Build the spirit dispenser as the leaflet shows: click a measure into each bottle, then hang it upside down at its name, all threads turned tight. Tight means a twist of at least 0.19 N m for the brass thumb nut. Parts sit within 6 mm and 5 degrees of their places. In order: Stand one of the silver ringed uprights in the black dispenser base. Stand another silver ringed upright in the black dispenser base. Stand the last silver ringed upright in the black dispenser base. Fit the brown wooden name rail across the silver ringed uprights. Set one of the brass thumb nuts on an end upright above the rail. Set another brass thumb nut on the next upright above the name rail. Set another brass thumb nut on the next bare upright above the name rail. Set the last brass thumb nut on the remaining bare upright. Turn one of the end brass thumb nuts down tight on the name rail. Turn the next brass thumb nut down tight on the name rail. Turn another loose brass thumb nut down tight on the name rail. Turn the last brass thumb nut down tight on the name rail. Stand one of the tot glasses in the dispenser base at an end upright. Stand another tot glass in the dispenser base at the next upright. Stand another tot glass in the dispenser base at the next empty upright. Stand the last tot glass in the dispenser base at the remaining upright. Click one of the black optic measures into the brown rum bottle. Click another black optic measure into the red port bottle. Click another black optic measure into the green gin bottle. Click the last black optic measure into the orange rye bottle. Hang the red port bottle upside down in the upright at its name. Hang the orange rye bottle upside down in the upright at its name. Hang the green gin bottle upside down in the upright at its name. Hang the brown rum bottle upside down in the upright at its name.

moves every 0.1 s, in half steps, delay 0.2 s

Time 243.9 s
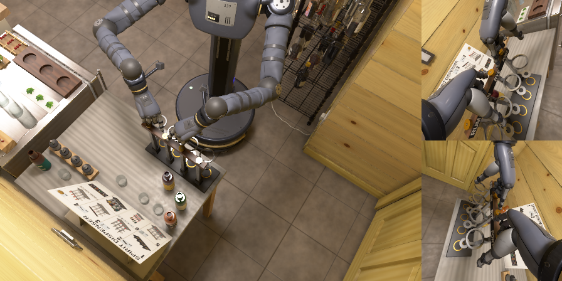C565 R460794410500600500550500413071t515488623i516604624m506543574r490540566l479539560e412771497 L493794394500600500598500521077t515512623i513385619m506456574r490460566l479461560e573781435

R513502483 L490502518
R517502494 L474502512
R524502508 L463500495
R530502521 L464498478i500497499
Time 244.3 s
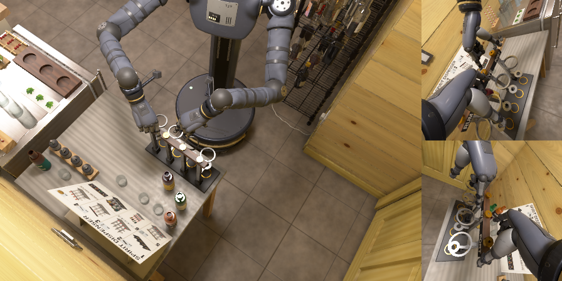C565 R460794402500600500550500413070t515488623i515602625m506543574r490540566l479539560e416770492 L495794401500600500598500521071t515512623i515397625m506456574r490460566l479461560e579786437

R522502527 L478496476
R513502525i503504499 L489498479i499492497
R510502515i506503500 Li497486495
Ri507502500 Li497482494
